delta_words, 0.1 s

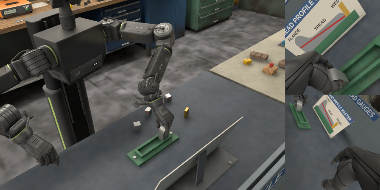R -344 656 568, 0 100 1, 94 0 -35, 27, tips 13 12 105, 12 67 106, 5 37 62, -8 34 55, -18 33 50. L 50 748 790, 0 100 0, -64 0 76, 15, tips 13 -19 105, 14 -56 105, 5 -38 53, -9 -36 47, -18 -35 43. Base. Camera 806, -3 57 82, 100 5 0

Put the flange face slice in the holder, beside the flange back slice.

R right 0 tipaway 0 open 1t500500500i500500500m500500499r500500500l500500500 L down 1 tipaway 0 close 15t500491498i500508498m500500500r500500500l500500500 B500500500
